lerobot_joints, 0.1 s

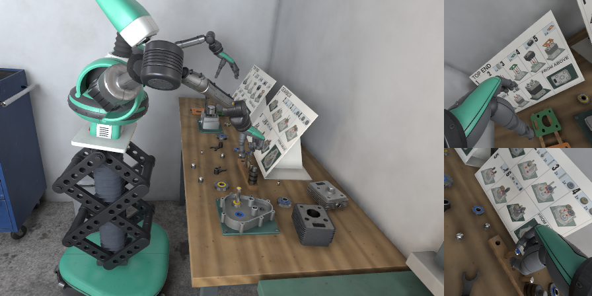R joints -39 134 34 113 88 -26 35, 524 -160 81, -1 1 -100, 87 50 0, 11, tips 15 28 124, 15 65 126, 6 43 74, -10 40 66, -21 39 60. L joints 77 88 -49 98 80 -75 19, 502 485 226, 0 -1 -100, -99 -16 0, 96, tips 15 12 123, 21 -106 124, 4 -106 125, -13 -107 122, -28 -104 102. Torso joints 236. Base. Camera 280 -1146 574, 13 89 -43, 99 -10 10
{"right_j1.pos": -39.5, "right_j2.pos": 134.4, "right_j3.pos": 33.5, "right_j4.pos": 112.7, "right_j5.pos": 88.1, "right_j6.pos": -26.1, "right_j7.pos": 34.9, "right_grip.pos": 11, "right_thumb_x.pos": 14.9, "right_thumb_y.pos": 28.5, "right_thumb_z.pos": 124.2, "right_index_x.pos": 15.4, "right_index_y.pos": 65.3, "right_index_z.pos": 125.8, "right_middle_x.pos": 6.0, "right_middle_y.pos": 43.4, "right_middle_z.pos": 74.2, "right_ring_x.pos": -9.7, "right_ring_y.pos": 40.2, "right_ring_z.pos": 65.6, "right_little_x.pos": -21.1, "right_little_y.pos": 39.4, "right_little_z.pos": 59.5, "left_j1.pos": 77.1, "left_j2.pos": 87.5, "left_j3.pos": -49.4, "left_j4.pos": 97.9, "left_j5.pos": 80.3, "left_j6.pos": -74.8, "left_j7.pos": 19.0, "left_grip.pos": 100, "left_thumb_x.pos": 15.1, "left_thumb_y.pos": 12.0, "left_thumb_z.pos": 123.1, "left_index_x.pos": 21.1, "left_index_y.pos": -105.7, "left_index_z.pos": 124.2, "left_middle_x.pos": 4.0, "left_middle_y.pos": -106.2, "left_middle_z.pos": 125.3, "left_ring_x.pos": -12.5, "left_ring_y.pos": -106.9, "left_ring_z.pos": 121.5, "left_little_x.pos": -28.1, "left_little_y.pos": -104.4, "left_little_z.pos": 102.2, "t1.pos": 235.5, "forward.pos": 0.0, "left.pos": 0.0, "turn_left.pos": 0.0}

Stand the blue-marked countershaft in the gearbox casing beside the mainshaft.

{"right_j1.pos": -39.9, "right_j2.pos": 134.1, "right_j3.pos": 33.9, "right_j4.pos": 112.8, "right_j5.pos": 87.1, "right_j6.pos": -26.2, "right_j7.pos": 35.4, "right_grip.pos": 11, "right_thumb_x.pos": 15.0, "right_thumb_y.pos": 28.3, "right_thumb_z.pos": 124.3, "right_index_x.pos": 15.2, "right_index_y.pos": 65.1, "right_index_z.pos": 125.8, "right_middle_x.pos": 5.8, "right_middle_y.pos": 43.7, "right_middle_z.pos": 73.9, "right_ring_x.pos": -9.7, "right_ring_y.pos": 40.4, "right_ring_z.pos": 65.2, "right_little_x.pos": -20.9, "right_little_y.pos": 39.4, "right_little_z.pos": 59.5, "left_j1.pos": 77.3, "left_j2.pos": 87.5, "left_j3.pos": -49.3, "left_j4.pos": 97.9, "left_j5.pos": 80.4, "left_j6.pos": -75.1, "left_j7.pos": 18.9, "left_grip.pos": 100, "left_thumb_x.pos": 15.1, "left_thumb_y.pos": 12.0, "left_thumb_z.pos": 123.1, "left_index_x.pos": 21.1, "left_index_y.pos": -105.7, "left_index_z.pos": 124.2, "left_middle_x.pos": 4.0, "left_middle_y.pos": -106.2, "left_middle_z.pos": 125.3, "left_ring_x.pos": -12.5, "left_ring_y.pos": -106.9, "left_ring_z.pos": 121.5, "left_little_x.pos": -28.1, "left_little_y.pos": -104.4, "left_little_z.pos": 102.2, "t1.pos": 233.7, "forward.pos": 0.0, "left.pos": 0.0, "turn_left.pos": 0.0}
